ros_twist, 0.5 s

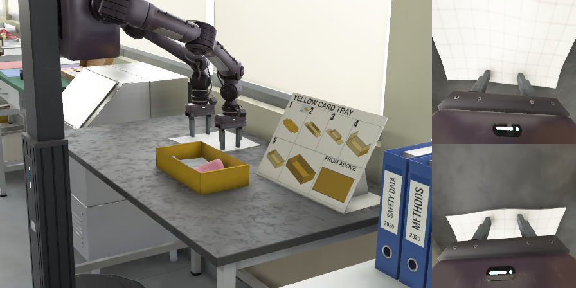R 558 -110 818, -1 0 -100, -100 -1 1, 59. L 552 107 817, 0 -1 -100, -100 -1 0, 61. Base. Camera -740 -2163 1523, 50 82 -28, 86 -51 0

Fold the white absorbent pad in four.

right_twist: {linear: {x: -0.001, y: 0.001, z: -0.007}, angular: {x: 0.00, y: 0.00, z: 0.00}}
right_gripper: {position: 0.059}
left_twist: {linear: {x: -0.001, y: 0.000, z: -0.007}, angular: {x: 0.00, y: 0.00, z: 0.00}}
left_gripper: {position: 0.061}
cmd_vel: {linear: {x: 0.000, y: 0.000}, angular: {z: 0.000}}
